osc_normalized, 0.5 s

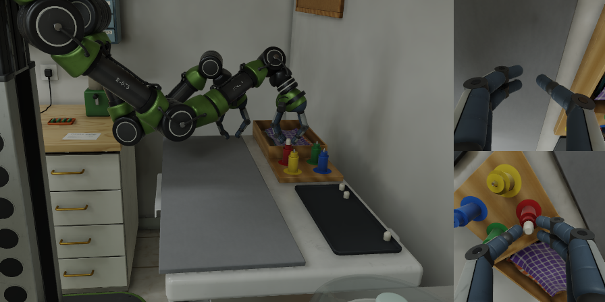R 687 5 99, 0 0 -100, -87 50 0, 18, tips 0 -18 146, 12 18 147, -12 17 147. L 530 122 80, 0 0 -100, 100 1 0, 19, tips 0 18 145, 12 -17 146, -12 -17 146. Base. Camera 342 -1245 513, 12 93 -34, 99 -12 2

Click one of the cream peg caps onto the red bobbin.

[0.001, -0.002, -0.003, 0.000, 0.000, 0.000, 0.90, 0.000, 0.030, -0.002, 0.000, -0.047, -0.001, 0.000, -0.047, 0.000, 0.000, 0.000, 0.000, 0.000, 0.000, 0.000, 0.69, 0.000, 0.000, 0.000, 0.000, 0.000, 0.000, 0.000, 0.000, 0.000, 0.000, 0.000, 0.000]
